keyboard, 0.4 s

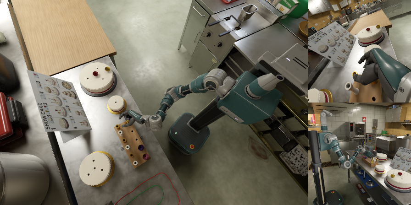R -128 856 243, -77 54 -33, -40 -1 92, 23, tips 15 20 124, 15 73 125, 7 43 75, -10 40 66, -21 39 59. Base. Camera 1822, 7 91 40, 100 -8 0

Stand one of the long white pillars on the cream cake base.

> a8 r10 s48 q4
